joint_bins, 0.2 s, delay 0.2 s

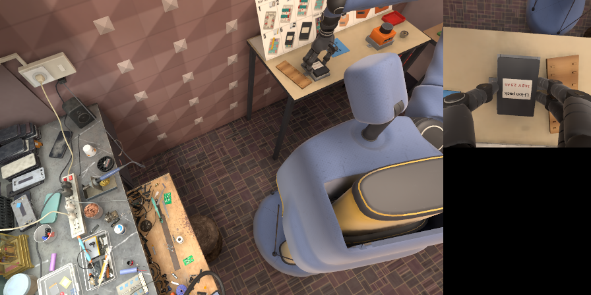R joints 126 34 -121 117 -70 25 62, 660 -174 841, -7 -2 -100, -27 96 0, 70, tips 0 -47 176, 15 46 177, -15 46 175. Torso joints 459. Base. Camera -240 435 1849, 47 -4 -88, -18 -98 -6

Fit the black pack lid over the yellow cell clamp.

127 128 128 128 128 127 128 93 128 128 128 128 128 128 128 128 128 128 128 128 128
